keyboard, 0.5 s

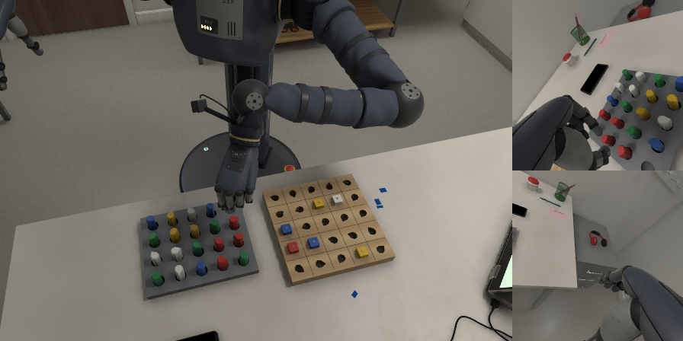R -472 464 638, 0 100 0, -30 0 -96, 96, tips 15 -12 123, 21 106 124, 4 106 125, -13 107 122, -28 104 102. L -47 658 448, 0 100 0, 28 0 96, 7, tips 16 -30 123, 16 -61 123, 6 -44 73, -10 -40 65, -22 -39 58. Camera 1526, 1 78 63, 100 -1 0

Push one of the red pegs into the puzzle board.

L> d1 f55 w3 z12 thumb -1 7 2 index -1 -8 2 middle 0 0 2 ring 0 0 2 little 0 0 1
